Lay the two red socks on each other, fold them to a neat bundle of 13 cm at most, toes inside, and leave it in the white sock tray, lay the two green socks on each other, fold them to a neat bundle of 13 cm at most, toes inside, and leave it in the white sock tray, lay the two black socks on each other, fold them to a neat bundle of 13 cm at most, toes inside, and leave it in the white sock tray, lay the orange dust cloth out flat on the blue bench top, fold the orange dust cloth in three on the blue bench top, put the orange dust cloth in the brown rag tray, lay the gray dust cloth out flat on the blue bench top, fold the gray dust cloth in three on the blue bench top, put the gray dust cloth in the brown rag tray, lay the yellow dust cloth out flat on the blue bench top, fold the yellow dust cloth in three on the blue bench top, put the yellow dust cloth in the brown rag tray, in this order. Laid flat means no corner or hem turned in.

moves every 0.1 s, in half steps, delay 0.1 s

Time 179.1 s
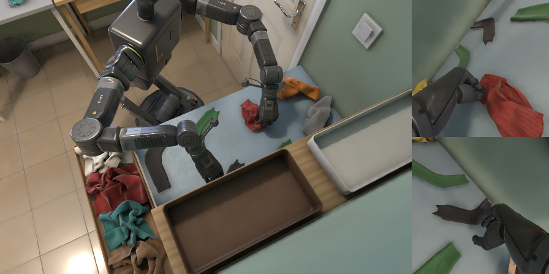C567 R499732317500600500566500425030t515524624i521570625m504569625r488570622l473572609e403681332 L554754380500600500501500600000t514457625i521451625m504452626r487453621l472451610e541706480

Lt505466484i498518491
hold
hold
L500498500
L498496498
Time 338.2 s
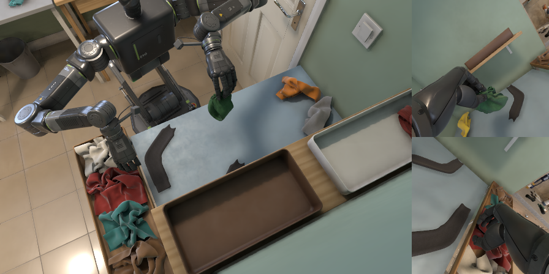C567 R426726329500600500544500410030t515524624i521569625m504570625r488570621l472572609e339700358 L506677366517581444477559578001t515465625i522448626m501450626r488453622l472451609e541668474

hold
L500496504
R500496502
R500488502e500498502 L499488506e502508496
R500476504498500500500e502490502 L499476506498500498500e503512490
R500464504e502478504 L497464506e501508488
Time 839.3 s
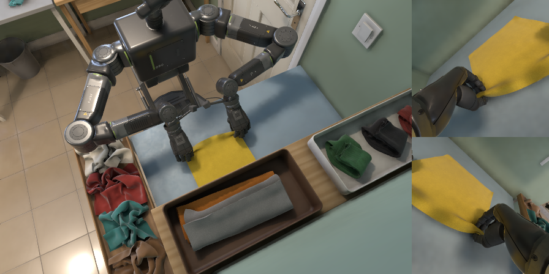C567 R473755343504600493545492411014t515530625i521558626m504558625r487555622l472562610e386700340 L525755367504600492455508589011t515470625i521444626m504442625r487446622l472441609e573701443

R500502496t500509499i500492499m500495500r500494499l500494500 L502500498496500498500t500492499i500506499m500505500r500506500l500504500
R502502496496500500500t501509499i500492499m500494500r500495500l500494500 L500500496t500492500i500507499m500506500l500504500
Ri500493498m500494499l500494500 L500500498t500498500m500506500l500505500
R500502500t502503499m500494499l500494499 Lt500498499m500506499l500505500
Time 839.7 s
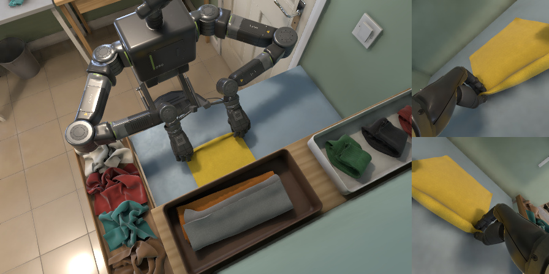C567 R474755342504599490545489411003t513534626i522551626m504554626r487548622l472555610e387700340 L525755366505599490455511589004t515466626i522448626m504447626r487452622l472446609e573702443

Rt502507499i499498500m500497499 Lt500489497m500503498l500505500
Rt503518494i498493497m500495497l501497500 Lt502476493i498510496m501505497
Rt504529489i498487494m500493495 Lt503466487i498515494m501507496
Rt505537484i498483492m501490494 Lt504464484i498517492m501509495
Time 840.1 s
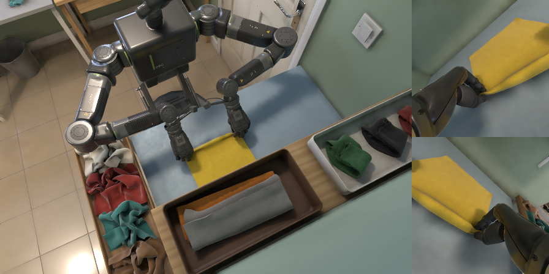C567 R474755342504599490545489411002t513534626i521549625m504553626r487547622l472549609e387700340 L525755366505599490455511589002t515465626i521449626m504447626r487453622l472451609e573702443

hold
Rm501490495 Lt503465484i496518492m501510495
Rt505534484
hold
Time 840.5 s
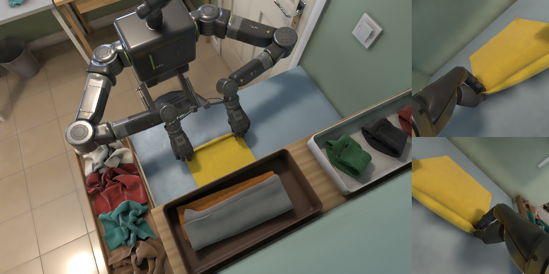C567 R474755342504599490545489411000t514537625i522551626m505554626r487547622l473549610e387700340 L525755366505599490455511589001t515464625i522448626m504447626r487453622l472451609e573702443

hold
R498500500502500500500 L500498500t503465484
R498496500 L500494500502500500500m500511495
R500492498504500500500 L500490498504500502500
R500486498504500502500 L500486498504500502500
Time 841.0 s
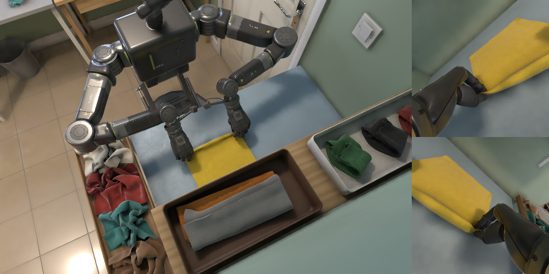C567 R474755342504599491545490411000t514537625i522551626m504554626r487547622l473549610e387700340 L525755366504599491455510589001t516464626i523449626m504447626r487453622l472451609e573702443

R500484498506500503500 L500484498504500502500
R500482500506500503500 L500482498504500502500
R500484498 L500484498506500503500
R500486498504500502500 L500486498
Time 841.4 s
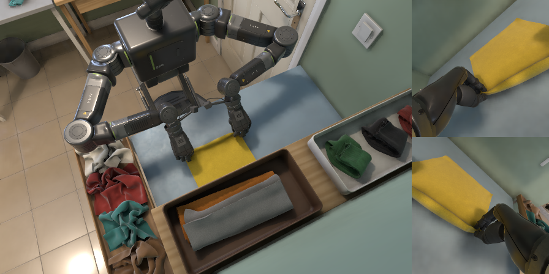C567 R474752341503600495545494411000t514537625i522551626m504554626r487547622l473549610e387698340 L525752365502600494455506589000t516464625i523449626m503448626r487453622l472451609e573700442

R500490498 L500490500504500500500
L500492500
R500496500502500500500 L500494500502500500500
R500496502
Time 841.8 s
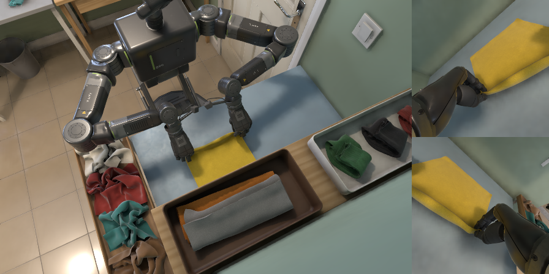C567 R474751341502600496545496411000t514537625i522551626m504554626r487547622l473549610e387697340 L526750365502600496455504589000t516464625i523449626m503448626r487453622l472451609e572699442

hold
hold
hold
R500492498502500502500 L500492500504500502500e500488498
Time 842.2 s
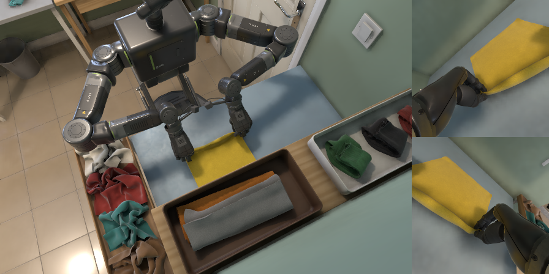C567 R475750341501600497545497411000t514537625i522551626m504554626r487547622l473549610e387697340 L526750364502600497455504589000t516464625i523449626m503448626r487453622l472451609e572699442

R500486496506500505500 L502486496508500505500
R503480490512500505500 L505480490512500505500
R505476488515500508500 L505476488513500505500
R508478485515500508500 L506476485515500508500
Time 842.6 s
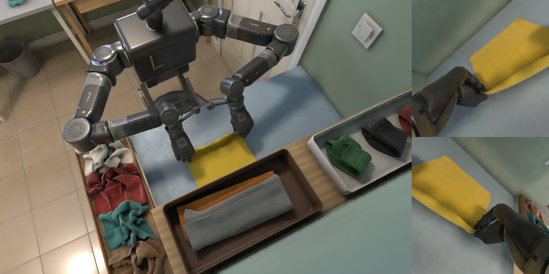C567 R475747340498600504544504411000t514537625i522551626m504553626r487547622l473549610e388695340 L527747363498600504455496589000t516464626i523449626m503448626r487453622l472451609e572695440

R508480483515500508500 L508480483515500510500
R510484479517500508500 L510484479517500510500
R511484477519500508500 L511486477517500508500t503464484
R513488475519500508500 L511486475517500508500
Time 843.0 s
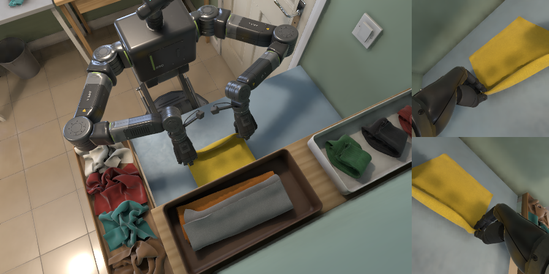C567 R477744336493599514544516412000t514537625i522550626m504553626r487547622l473549610e390693340 L528744360493599514456484588000t516464626i523449626m503448626r487453622l472451609e571694438

R513490475517500508500 L513490475517500510500i496519492m502511495
R513496475517500510500 L513496475517500510500
R513500477517500510500 L513500477517500508500
R511506477517500508500 L513504477517500508500t503463483
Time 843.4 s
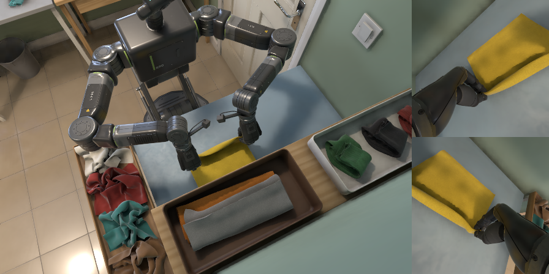C567 R479743332487596526542530414000t514537625i522550626m504553626r487547622l473549610e395692340 L530743355486596526457471586000t516464626i522450626m505448627r487453622l472451609e568693433

R511508477517500508500 L511508477517500508500
R509512477517500508500 L510512479517500508500e478502465
R508512481515500508500 L510514481517500508500e477502467
R508514485513500507500 L508512485515500508500
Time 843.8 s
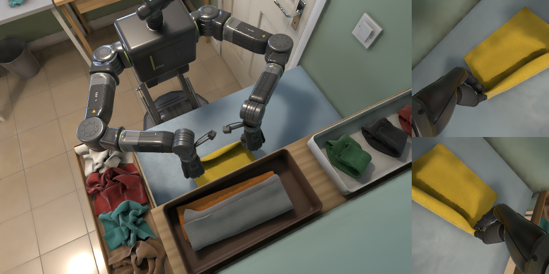C567 R481745327481591538540542419000t514537625i522550626m504553626r487547622l473549610e401694340 L533745351481591537459458581000t516464626i522450626m505448627r487453622l472451609e564694426

R507512489513500507500 L505512487513500505500
R505514490511500507500 L505512490512500505500
R503514490512500505500 L505514492512500505500
R503514492510500505500 L503514494510500505500
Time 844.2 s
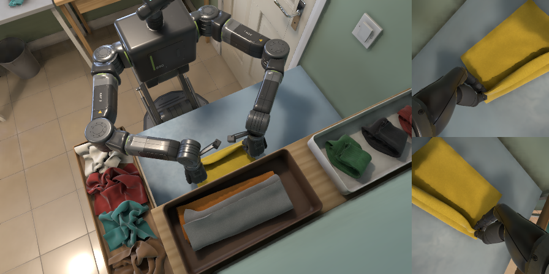C567 R483748325477586546538551423000t514537625i522550626m504553625r487547622l473549610e406695340 L534748348477586546461449577000t516464626i522450626m505448627r487453622l472451609e560695421

R502512496508500503500 L501514494508500505500
R500510498506500503500 L500510496506500503500
R498506500504500502500 L500506500504500502500
R498502500
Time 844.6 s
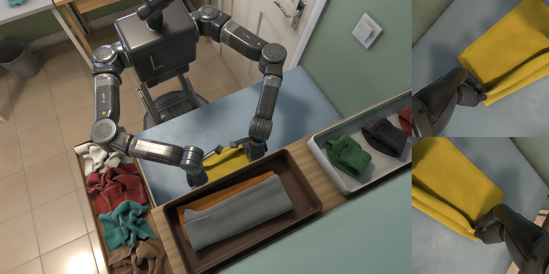C567 R483751324475583551537556426000t514537625i522550626m504553625r487547622l473549610e410697341 L534751347474583550463444574000t516464626i522450626m505448627r487453622l472451609e558697418

R500500502 L500500502
hold
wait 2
L500498500
R498500502 L500500498502500500500
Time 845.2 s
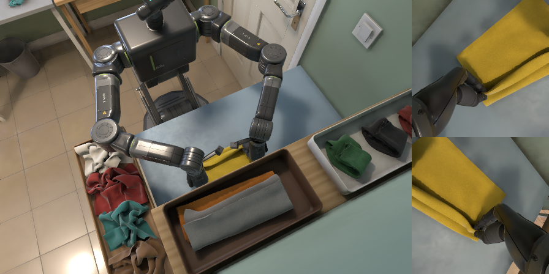C567 R483751324474582551536557426000t514537625i522550626m504553625r487547622l473549610e410697341 L534751347474582551463443574000t516464626i522450626m505448627r487453622l472451609e557697418

R498502502502500500500 L502502496
R498504502 L503504494
R500504504 L503502494
L502502496
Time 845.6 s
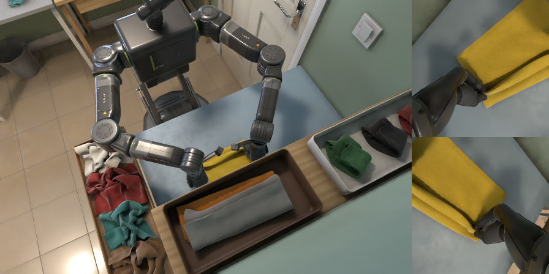C567 R483752324474582552536558427000t514537625i522550626m504553625r487547622l473549610e410698341 L535752346474582551463442573000t516464626i522450626m505448627r487453622l472451609e556697416

R498500502 L500500498
R498500502 L500500498
hold
hold
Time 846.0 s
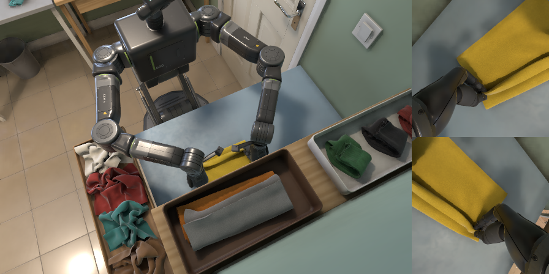C567 R483752324474582552536558427000t514537625i522550626m504553625r487547622l473549610e410698341 L535752345474582551463442573000t516464626i522450626m505448627r487453622l472451609e556698416

hold
Rt504533485 Lt503464484
R500498500t503524490i498491496m500496498r500505500l499504500 L500496500t502474489i498510495m499505496r500495500l499495501
R500496498t501504497i499507500m500507500r500512500l498511501 L502496498t500495497i499494500m498491500r500488500l499486501
R500496496t501490499i499512499m500514500r499520500l499521501 L502496496t500510499i499486501m499487499r500481500l500478501
R500496496t501487499i499516500m500514499r500516500l500517500 L500496496t500513499i500484499m500489499r500484501l501484500
R502496496t501485500i499516499m500512500r500510500l501509499 L500496496t500515500i500486499m500489499r501490500l501492499
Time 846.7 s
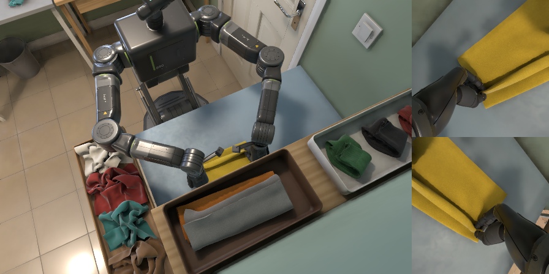C567 R483752323474582552536558427006t514537624i521556625m504559625r487558622l471559611e411698341 L536752344474582551463442573006t515463624i521443626m504441626r487442622l471439610e555698415

R502494496t500494500i500509500m500505500r501504500l501504499 L502494496t500506500i500493499m500495500r500495499l501497499
R502494496t500499500i500502500 L502494496i500499500m500497500r500498499
R503496494 L503496494t500499500
R503496494t500505500i500501500r500497500l500498500 L503496494
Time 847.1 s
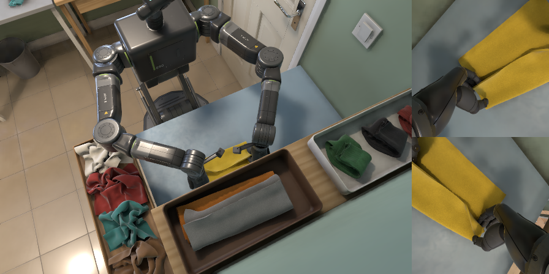C567 R484752322474582552536558427030t515524624i521569625m504569625r488569622l472570610e412698341 L536752343474582551463442573029t515476624i521431625m504432626r487431621l472429609e554697414

R503496494t500509499i500499500m500499500 L503496494
R503496494l500497500 L503494494
R503496494i500498500m500498500r500498500 L503496494
R503496494r500498500l500498500 L503496494
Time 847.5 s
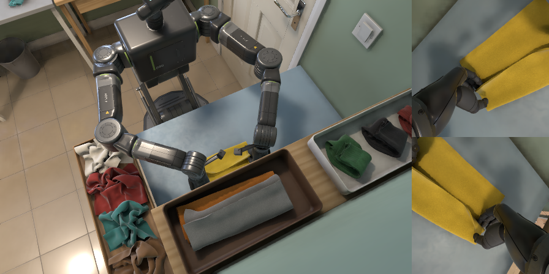C567 R485751320474582552536558427021t515532623i521568625m504568625r488566622l472568610e414698341 L537751341474582551463442573028t515475624i521432625m504431625r487431621l472429609e552697413

R503496492t500499500l500498500 L503496492
R505496492r500498500 L503494492
R505494490t500498501 L503494492
R505494492t500498501i500501500 L505494492
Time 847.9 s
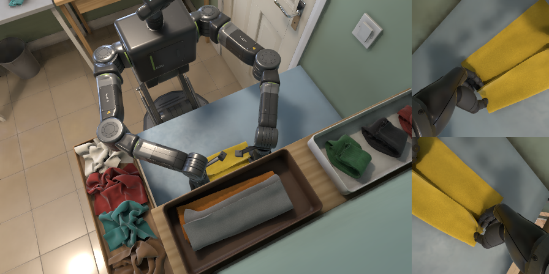C567 R486751318474582552536558427020t515532623i521568625m504567625r488563622l472566610e416697342 L538751339474582551463442573028t515475624i521432625m504431625r487431621l472429609e551697411

R503494492t500498501 L505494492
R503494490498500500500l500499500 L505494490498500498500
R503490488 L505492490
R505490490496500498500 L503490490496500498500
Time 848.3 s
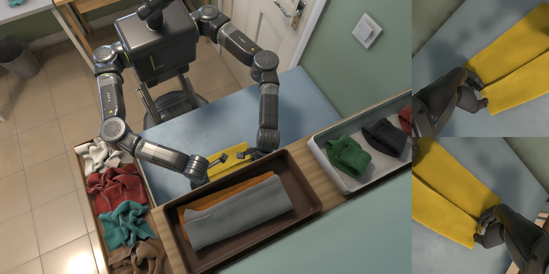C567 R487750317474582551536558427023t515530624i521569625m504567625r488563622l472565610e417697342 L539750338474582551463443573028t515475624i521432625m504431625r487431621l472429609e549697410

R505488492t500495500m500501500r500506500l501506500 L505488490
R505490492496500498500 L505488492496500500500
R503490492t500496500 L503490494496500500500
R502492496496500500500 L500492496
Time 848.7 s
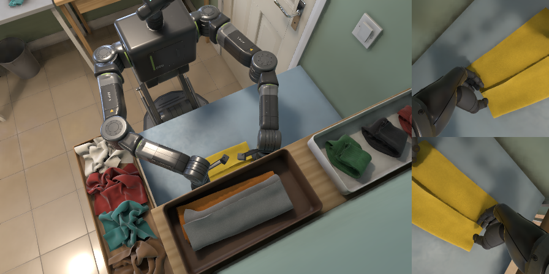C567 R488749314475583550537555426027t515526624i521569625m504568625r488568622l473570610e419696343 L540748335475583549463445574028t515475624i521432625m504431625r487431621l472429609e548696409

R500494498 L500494498498500498500
hold
hold
hold
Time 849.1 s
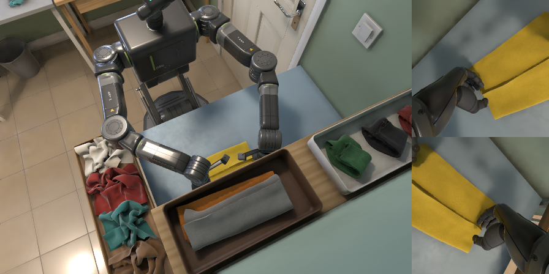C567 R488748313475584549537554425028t515525624i521569625m504568625r488569622l473571610e419696343 L541748334476584548462446575028t515475624i521432625m504431625r487431621l472429609e547696408

hold
hold
L500498504
hold
hold
L498498504
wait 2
R502496496496500498500t500497500i500503500m500504500r500503500l500503500 L502496498496500498500t500503500i500497500m500497500r500497500l500497500
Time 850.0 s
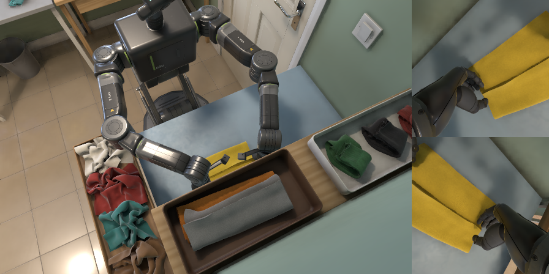C567 R488748313475584549537554425028t515525624i521569625m504568625r488569622l473571610e419696343 L541748335476584548462446575028t515475624i521432625m504431625r487431621l472429609e548696409

R505492488490500495500t500493500i500507500m500508500r500508500l500508500 L505494492490502495500t500507500i500493500m500493500r500492500l500493500
R508490481483500490500t500493500 L507490487483502492500r500493500l500493500
R511490477479502490500 L508490483479502492500e515490514
R513492477479502490500 L510492483477502489500
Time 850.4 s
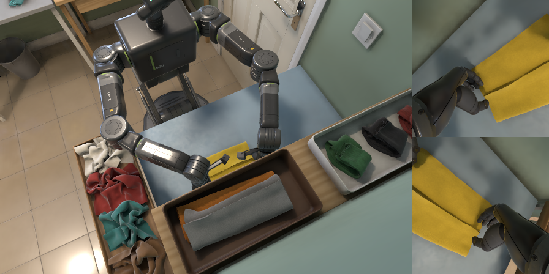C567 R490747310479588542539547421041t515519624i521575625m504575625r488576622l473578610e417695342 L542747332479588542461453579041t515481624i521425625m504425626r487424621l472423609e550695411

R513494477479502490500 L510494481479500490500
R513496477479500490500 L510496483479500490500
R511496475479500490500 L508496481479500490500
R511496477479500490500 L510496483479500490500
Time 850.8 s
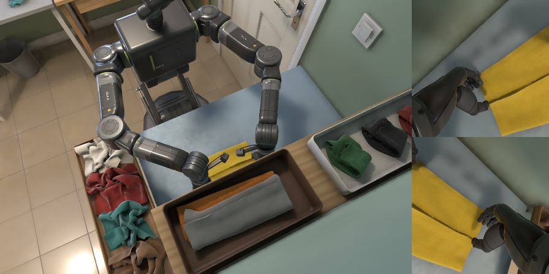C567 R492747305485594531541534415043t515518624i521576625m504576625r488577622l473579610e416694342 L544747328485594530459466585042t515482624i521425625m504424626r487424621l472422609e552694413

R510498479479500490500 L508498483479500490500
R512502479479500490500 L510502483479500490500
R513508477479500490500 L510508481479500490500
R510512479479502490500 L510512481481500492500
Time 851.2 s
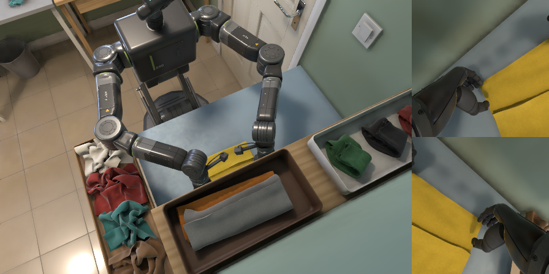C567 R496747299492599515543517411043t515518624i521576625m504576625r488577622l473579610e414695341 L547747323493599515457484589042t515482624i521425625m504424626r487424621l472422609e556695416

R508514483481500490500 L508514483483500492500
R505514488487500493500 L505514488487500495500
R503514494 L501512494490500495500
R500512498 L500512500496500498500
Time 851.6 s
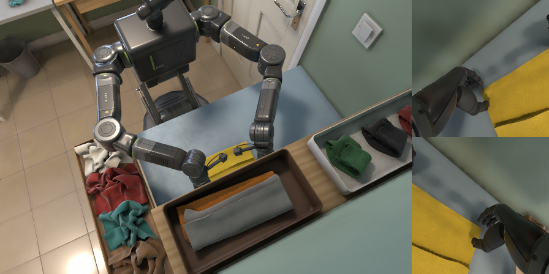C567 R498750295498600504543505410043t515518624i521576625m504576625r488577622l473579610e412697341 L549750319498600504457495590042t515482624i521425625m504424626r487424621l472422609e557698417

R500512500 L498512502
R500512502498500500500 L500512502
R500512504 L498512502
R498510504 L498510502
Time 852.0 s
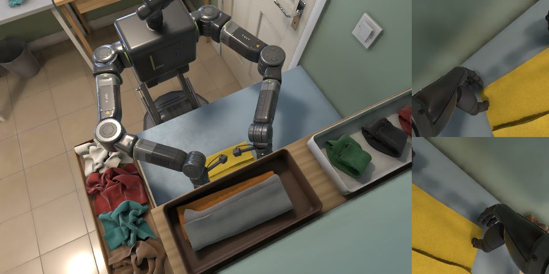C567 R498753295498600503543504410043t515518624i521576625m504576625r488577622l473579610e412699341 L549753319498600504457496590042t515482624i521425625m504424626r487424621l472422609e557699417

R498508502 L498508502
R498506500 L500506502
R498504500 L500506502
R500502502
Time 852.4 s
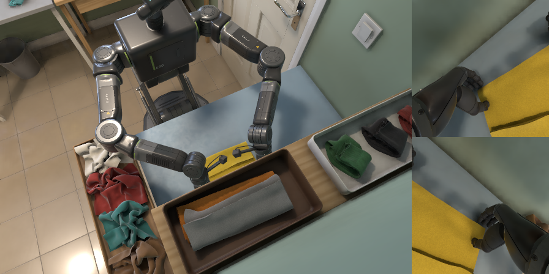C567 R498755295498600503543504410043t515518624i521576625m504576625r488577622l473579610e412699341 L549755319498600503457496590042t515482624i521425625m504424626r487424621l472422609e557700417

hold
hold
R498502504t500506500i500496500m500496500r500494500l500497500 L498500504t500495500i500505500m500505500r500505500l500505500
R497502506 L497500506
